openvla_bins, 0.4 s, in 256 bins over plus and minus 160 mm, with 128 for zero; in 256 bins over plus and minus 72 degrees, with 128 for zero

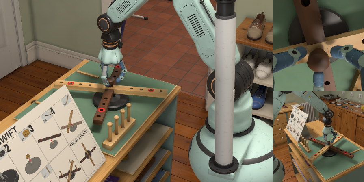R -104 -45 1739, -3 84 54, 61 44 -65, 43, tips 0 -29 147, 26 15 147, -25 15 147. Base. Camera 1863, 2 -84 -54

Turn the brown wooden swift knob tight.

128 128 128 128 127 127 61 128 130 127 126 126 127 131 126 127 128 128 128
